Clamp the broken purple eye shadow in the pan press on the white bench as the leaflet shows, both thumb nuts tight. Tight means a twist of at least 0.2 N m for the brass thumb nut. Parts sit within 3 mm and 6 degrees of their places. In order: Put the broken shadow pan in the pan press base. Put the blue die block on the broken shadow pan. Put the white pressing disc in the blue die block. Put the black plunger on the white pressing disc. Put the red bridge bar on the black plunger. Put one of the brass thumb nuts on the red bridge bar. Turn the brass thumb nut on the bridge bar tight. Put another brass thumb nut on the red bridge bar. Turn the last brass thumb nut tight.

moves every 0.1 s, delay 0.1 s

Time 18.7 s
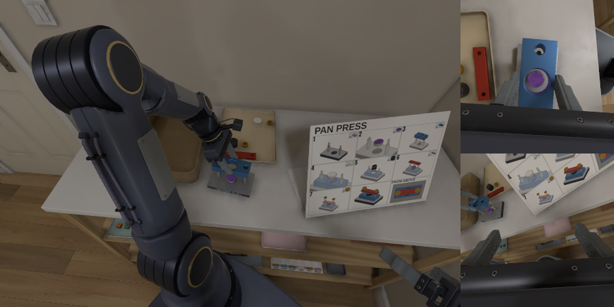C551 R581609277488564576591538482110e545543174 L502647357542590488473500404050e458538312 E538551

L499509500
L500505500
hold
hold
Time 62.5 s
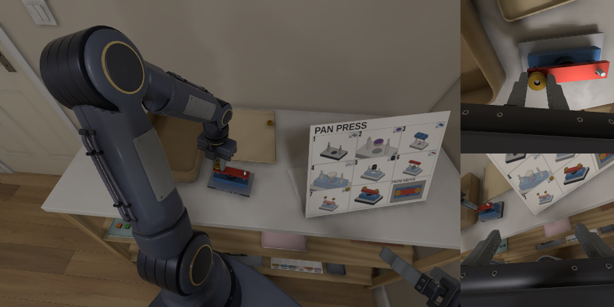C551 R581609277488564576591538482110e545543174 L490652360499600499589500455027e458539315 E538551

L500499500501500500508
hold
L499500499
L499500499500499500500
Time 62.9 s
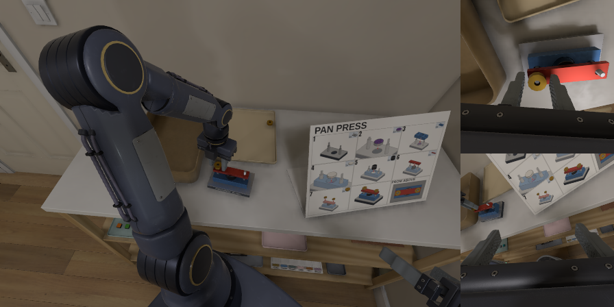C551 R581609277488564576591538482110e545543174 L490652361500600500589500455037e458539314 E538551

L499500499500482500500
L500500499500460500500
L500500499500447500500
L500499499500444500500
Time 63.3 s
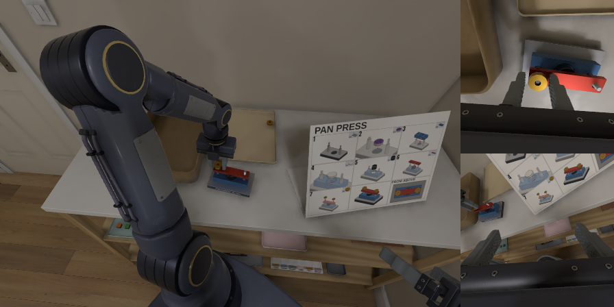C551 R581609277488564576591538482110e545543174 L490652360500600500599500489035e459538314 E538551

L500499499500444500500
L500499499500443500500
L500500499500443500500
L500500500500444500500
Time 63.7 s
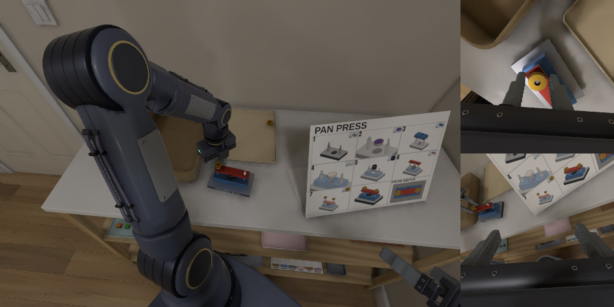C551 R581609277488564576591538482110e545543174 L489652360500600500576500564035e460538314 E538551

L500500500500444500500
L500499499500444501500
L500499499500445501500
L500499499500444500500
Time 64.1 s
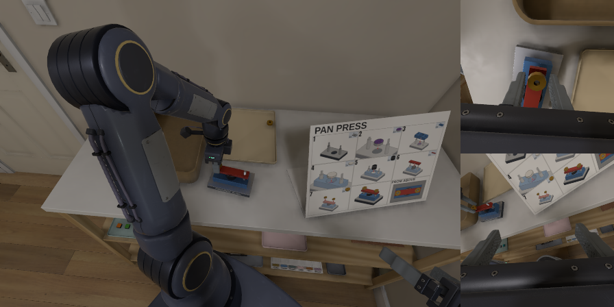C551 R581609277488564576591538482110e545543174 L490652360500600499507501600035e462537313 E538551

L500499500501444500500
L500500499500444500500
L500500499500445500500
L499500500500444500500
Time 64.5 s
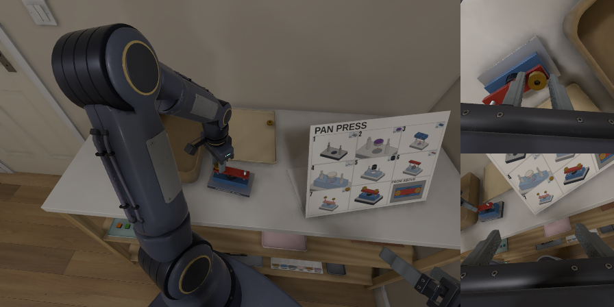C551 R581609277488564576591538482110e545543174 L490652360500600500433500574035e464537313 E538551

L500499500500444500500
L500499499500444500500
L500499499500443500500
L500500499500443500500
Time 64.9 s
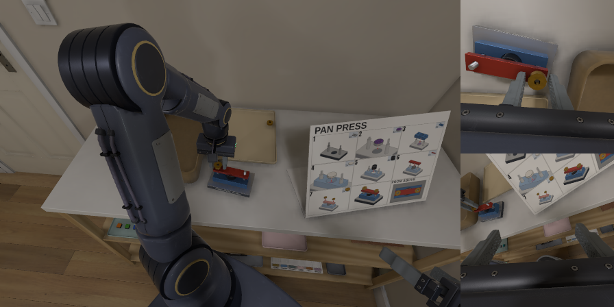C551 R581609277488564576591538482110e545543174 L489652360500600500400500502035e466536312 E538551

L500500500500445501500
L499500499500444501500
L499499499500444500500e512498497
L500499499500443500500
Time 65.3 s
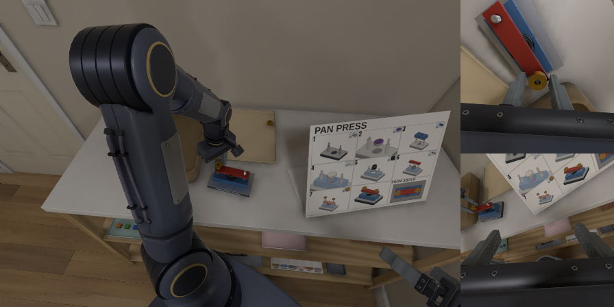C551 R581609277488564576591538482110e545543174 L489652360499600499428499430035e470536311 E538551

L500499500501444500500
L500500500501444500500
L500500499500443500500
L500500499500445500500
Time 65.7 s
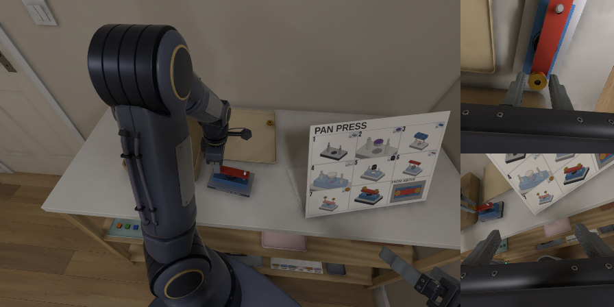C551 R581609277488564576591538482110e545543174 L490652360500600500502500400035e475535310 E538551

L500499499500445500500
L500499499500445500500
L499500500500444501500
L499500500500445501500e535504495
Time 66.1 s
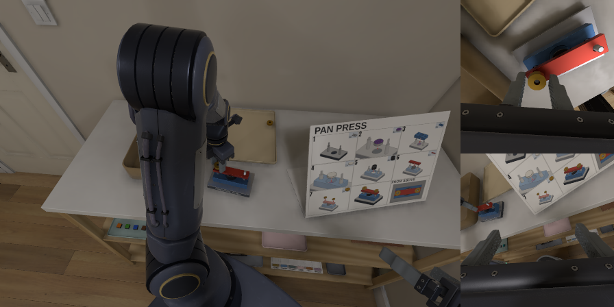C551 R581609277488564576591538482110e545543174 L490652360500600499573499431035e483535309 E538551

L500500500501462500500
L500499499501485500500e515502497
L499499499500497500500
hold
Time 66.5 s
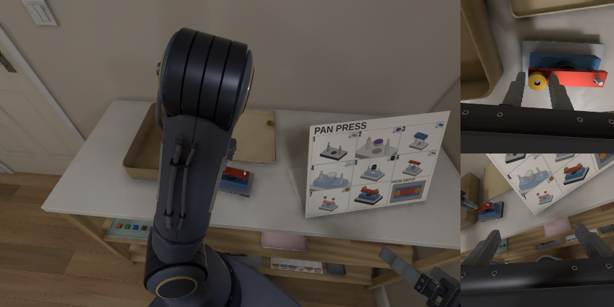C551 R581610277488564576591538482110e545543174 L489652360500600500595500469035e493537307 E538551

L500500500500500500486
hold
hold
hold
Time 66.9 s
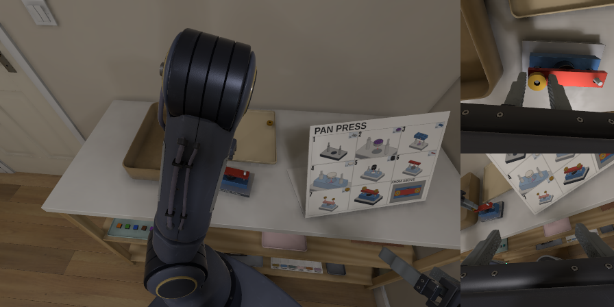C551 R580610277488564576591538482110e545543174 L490652361500600500595500470027e494537307 E538551

L499500499500502500500
L499500499500519500500
L499500499500540500494
L499500499500552500500
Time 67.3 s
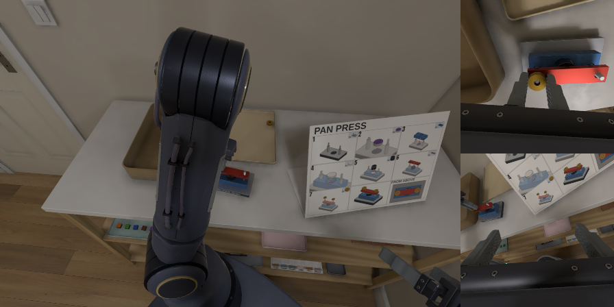C551 R580610277488564576591538482110e545543174 L489652361500600500588500453026e492536307 E538551

L499500499499556500500
L499500499499557500500
L499500499500556499500
L499500499500556499500
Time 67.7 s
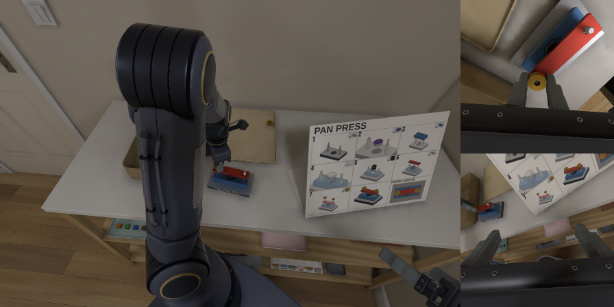C551 R580610277488564576591538482110e545543174 L490652360499600500528500404026e482535309 E538551

L499500500500555500500
L499500500500555500500
L499500500500557500500
L499500500499555500500
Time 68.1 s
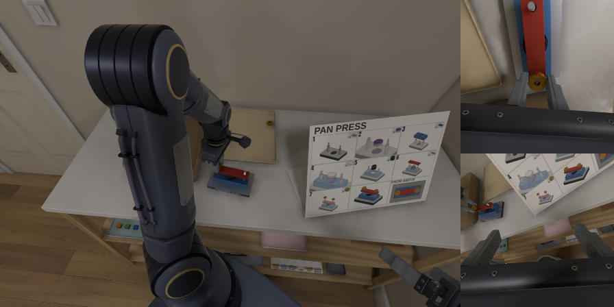C551 R580610277488564576591538482110e545543174 L490652360500600500451500413026e474535311 E538551

L499500500500556500500
L499500500500556500500
L499500500500556500500
L499500500500555500500
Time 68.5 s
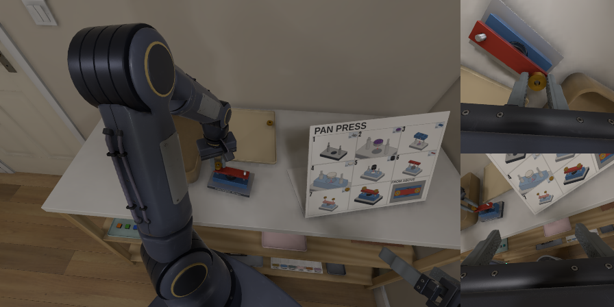C551 R581610277488564576591538482110e545543174 L490652360500600500403500475026e469536312 E538551

L499500500500556500500
L500500500500556500500
L500500500500556500500
L500500500500557500500
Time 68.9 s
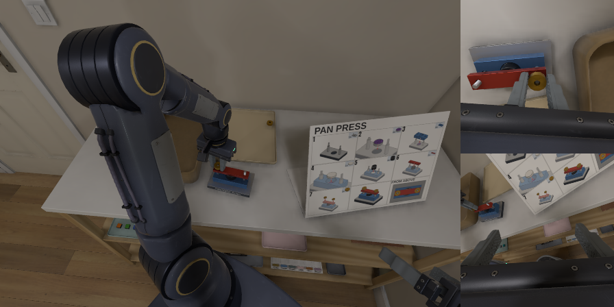C551 R581610277488564576591538482110e545543174 L490652360500600500415500552026e466537312 E538551

L500500500500556500500
L500500500499555500500
L500500500499555500500
L500500500500556500500
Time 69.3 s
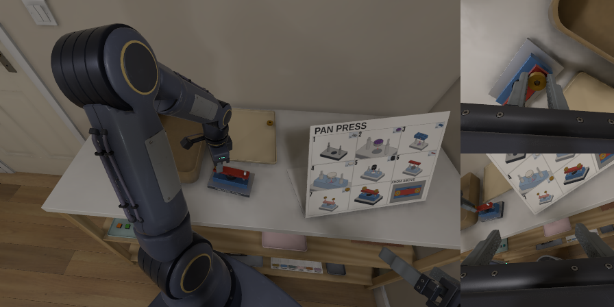C551 R581610277488564576591538482110e545543174 L489652360500600500479500598026e463537313 E538551

L500500500500556499500
L500500500500557499500
L500500500500557500500
L500500500500556500500
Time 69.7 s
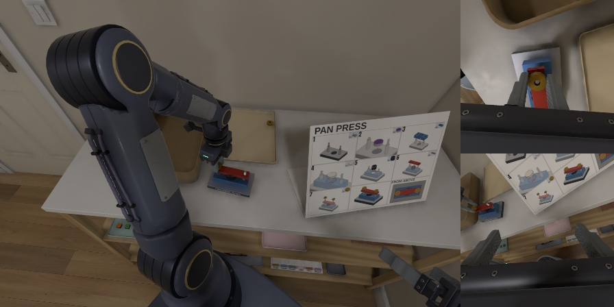C551 R581610277488564576591538482110e545543174 L490652360500600499556501583026e461538314 E538551

L500500499500556500500
L500500499500556500500
L500500499500556500500
L500500499500557499500
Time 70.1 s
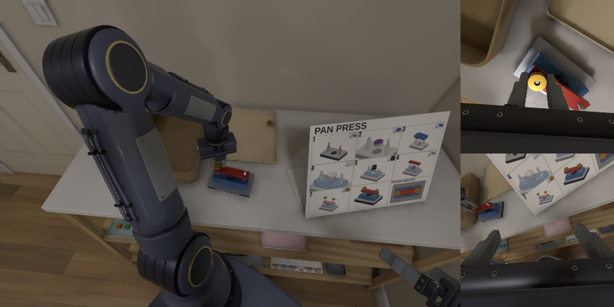C551 R581610277488564576591538482110e545543174 L490653360499600500599501517026e459538314 E538551

L500500499500554499500
L500500499500537500500
L499499499500517500500
hold
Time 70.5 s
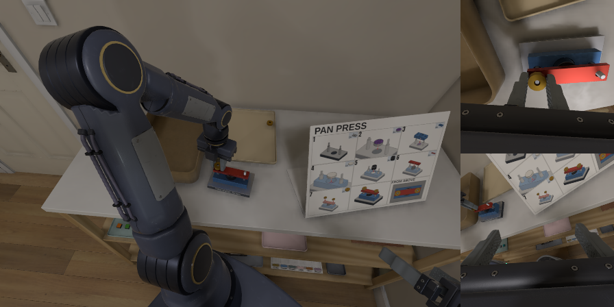C551 R581610277488564576591538482110e545543174 L490653360500600500590500456026e458539315 E538551

hold
L499499499500500500510
L499499499500500500508
hold
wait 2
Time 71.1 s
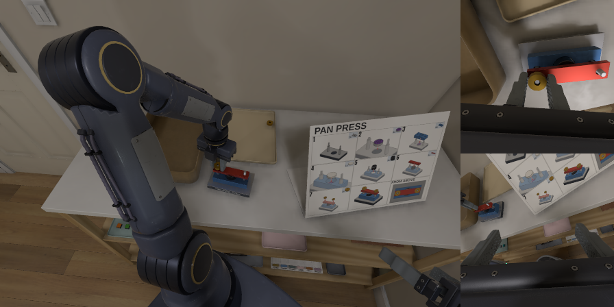C551 R581610277488564576591538482110e545543174 L489653360500600500589500454034e457539315 E538551

L500500500
L501500500500498500500
L500500500500482500500
L500499499500462500500
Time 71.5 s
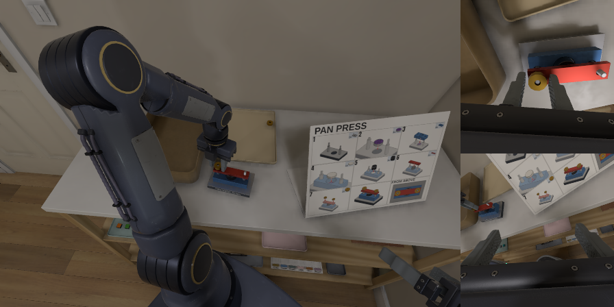C551 R581610277488564576591538482110e545543174 L490653360500600500590500457034e458539315 E538551

L500499499500448500500
L500499499500446500500
L500500500500446500500
L500500500500445500500
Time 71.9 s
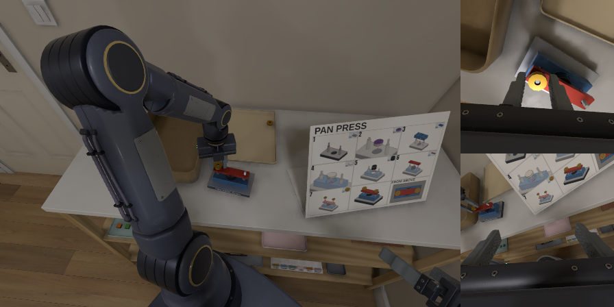C551 R581610277488564576591538482110e545543174 L490652360500600500596500527034e459539314 E538551

L500500499500445501500
L500499499500446501500
L500499499500445500500
L499499500500445500500
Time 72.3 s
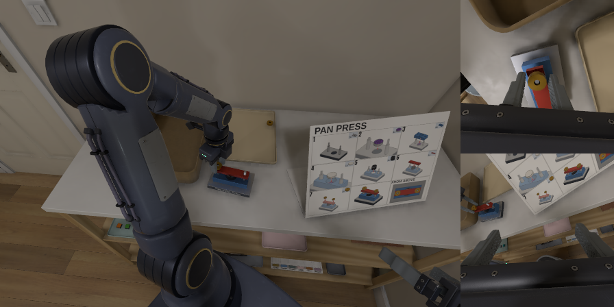C551 R581610277488564576591538482110e545543174 L490653360500600500549501587034e461538314 E538551

L499500499500446500500
L500500499500445500500e508498497
L501500499500446500500
L500499500500446501500
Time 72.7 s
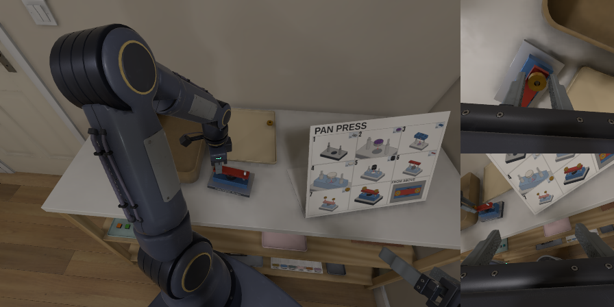C551 R581609277488564576591538482110e545543174 L490652360500600500472501596034e463537313 E538551

L499499500500446501500
L500499500500445500500
L500500499501445500500
L500500499501445500500
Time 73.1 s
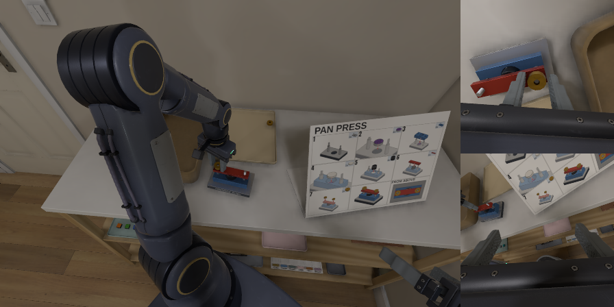C551 R581609277488564576591538482110e545543174 L490652361500600500413500549034e465537313 E538551

L500500499500446500500
L500499500500444500500
L500499500500445500500
L500499499500445500500
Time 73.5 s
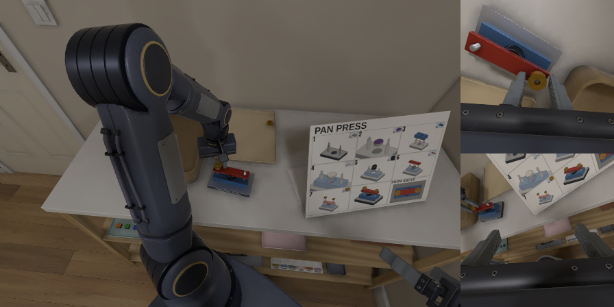C551 R581609277488564576591538482110e545543174 L490652361500600500404500472034e468536312 E538551

L500500499500446500500
L500500499500446500500
L499500499500445500500
L499499500500445500500
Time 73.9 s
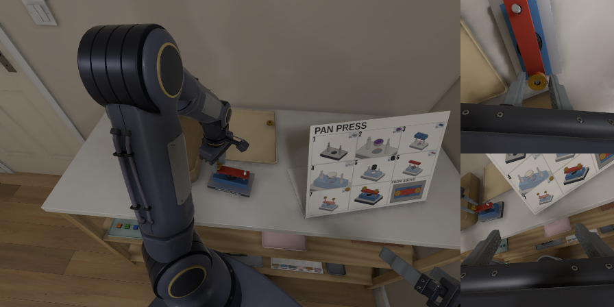C551 R581609277488564576591538482110e545543174 L490652360500600499451499413034e472536311 E538551

L500499500500446500500e518499496
L500499500500445501500
L500500499501445501500
L500500499501446500500
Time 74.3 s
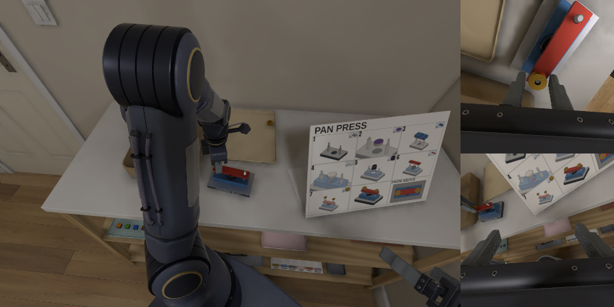C551 R581609277488564576591538482110e545543174 L489652361500600499528499404034e479535310 E538551

L500500499500446500500
L500499499500447500500
L500499500500463500500
L499500499500484500500
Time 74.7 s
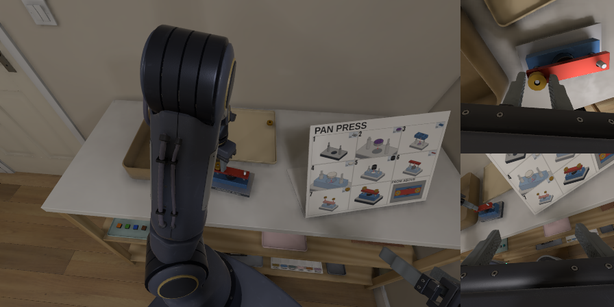C551 R581609277488564576591538482110e545543174 L490652360500600500586500449034e488536308 E538551

L499500500
hold
L500499499500501500481
hold
hold
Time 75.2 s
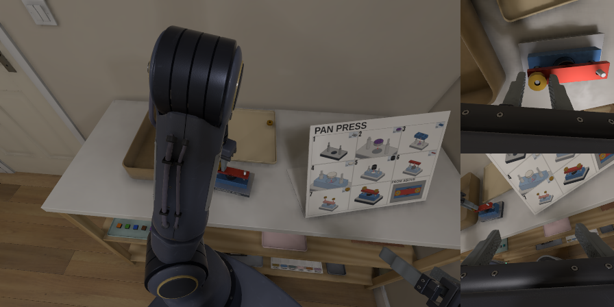C551 R581609277488564576591538482110e545543174 L490652360500600500589500455034e490536308 E538551

hold
hold
hold
L500500500500501500500
L500500500500518500500
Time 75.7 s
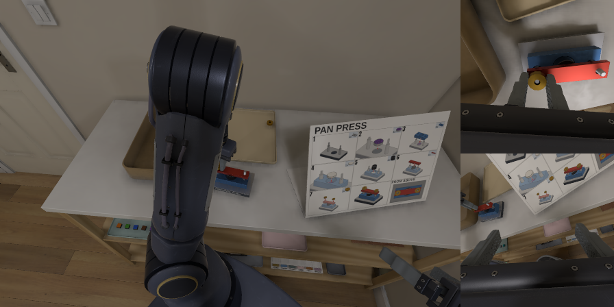C551 R581609277488564576591538482110e545543174 L490652360500600500589500454026e490536308 E538551

L500500500500540500500
L500500500500554500500
L500500500500558499500
L500500500500558499500
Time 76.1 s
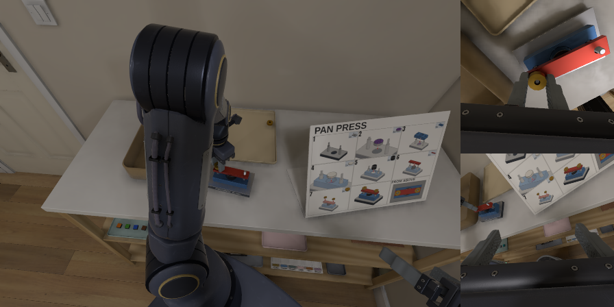C551 R581609277488564576591538482110e545543174 L490652360499600500559500419026e485535309 E538551

L500500500500557499500
L500500500500558499500
L500500500500557500500
L500500500500557500500
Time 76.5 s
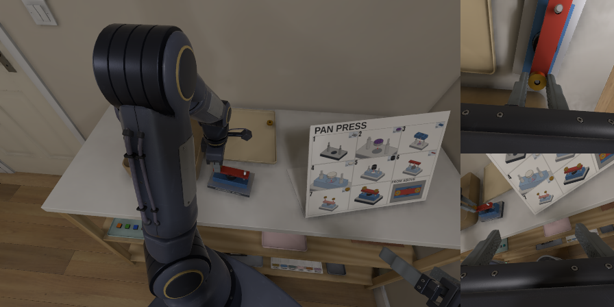C551 R581609277488564576591538482110e545543174 L490652360500600500480500402026e476535310 E538551

L500500500499558500500
L500500500499558500500
L500500500500558500500
L500500500500556500500
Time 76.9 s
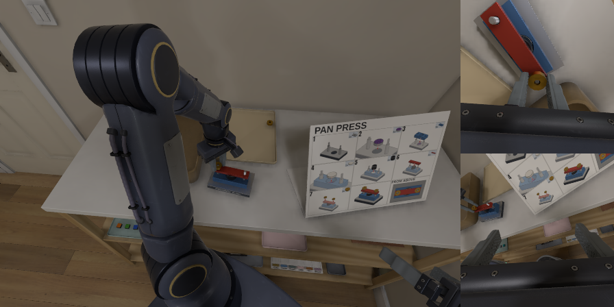C551 R581609277488564576591538482110e545543174 L490652360500600500414499448026e470536312 E538551

L500500500500558500500
L500500500500557500500
L500500500499557500500
L500500500499557500500
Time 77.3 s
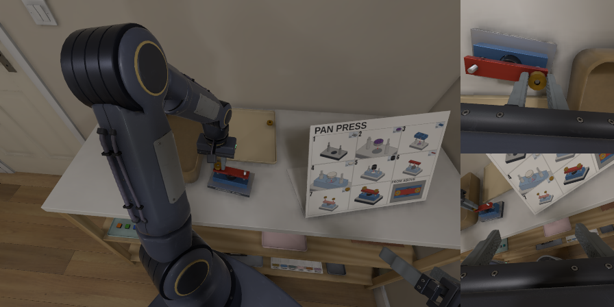C551 R581609277488564576591538482110e545543174 L490652360499600500404499527026e466537312 E538551

L500500500500557499500
L500500500500558499500
L500500500500557500500
L500500500500557500500
